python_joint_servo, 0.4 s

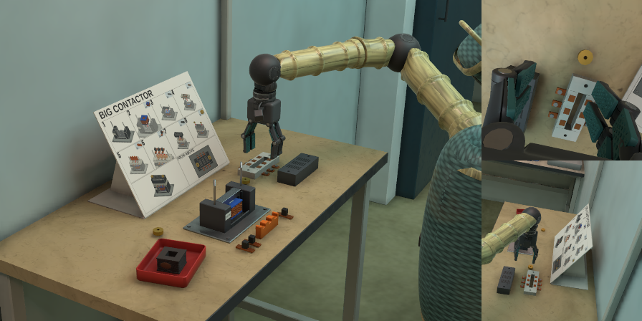R joints 117 44 76 106 -69 -90 -26, 699 -156 100, 0 1 -100, 100 -8 0, 74. Torso joints 443. Camera -101 1670 937, 39 -83 -40, -90 -43 1
arm.servo_j([2.050, 0.764, 1.333, 1.851, -1.210, -1.568, -0.446])
arm.gripper.move(0.074)
torso.move(0.443)

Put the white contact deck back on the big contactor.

arm.servo_j([2.023, 0.827, 1.302, 1.769, -1.259, -1.581, -0.590])
